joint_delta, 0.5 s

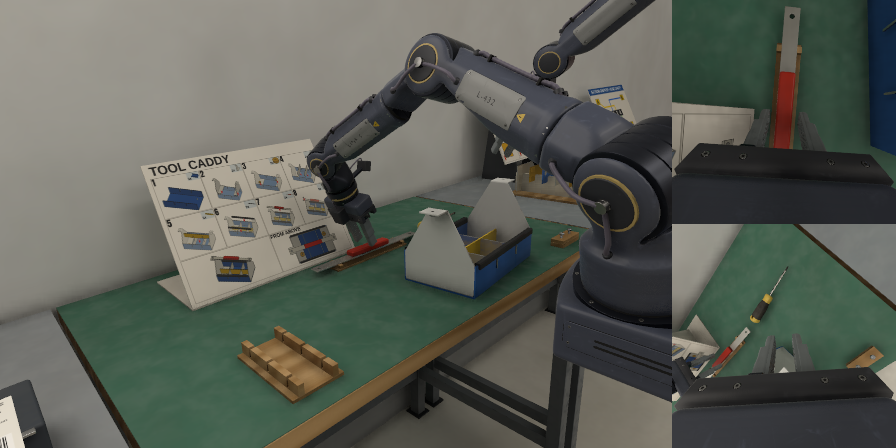R joints -51 17 -52 118 -19 23 -123, 481 -220 1070, 50 -2 -87, -59 -74 -32, 22. L joints -16 71 -36 55 43 65 71, 639 91 898, 0 -42 -91, -100 0 0, 38. Torso joints 575. Base. Camera -103 781 1253, 74 -60 -30, -65 -76 -6

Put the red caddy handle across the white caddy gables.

R501500500501500498500500 L505527506493509478496500 B500500500
